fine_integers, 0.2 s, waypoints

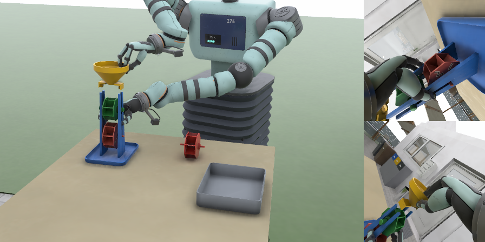R 629 -105 1073, 49 -30 -82, 70 -43 58, 0, tips 13 32 104, 18 41 105, 1 43 104. L 660 -131 904, 94 21 -27, -22 97 -2, 54, tips 7 -8 104, 21 -76 106, 1 -74 105. Base. Camera 1793 647 1366, -86 -41 -31, -44 90 3
62939,-10523,107316,22502,12580,3970,0,1258,3185,10393,1750,4134,10510,146,4264,10417,66020,-13100,90394,-2201,18301,1366,5424,695,-819,10358,2070,-7589,10553,62,-7417,10464,0,0,0

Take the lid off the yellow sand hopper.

63222,-10674,107980,22563,12778,4036,0,1779,6959,7966,1464,1542,8902,462,3257,9805,66166,-13013,90463,-2205,18371,1580,4039,942,-2217,10109,2005,-6590,10503,160,-6917,10463,2,-3,0
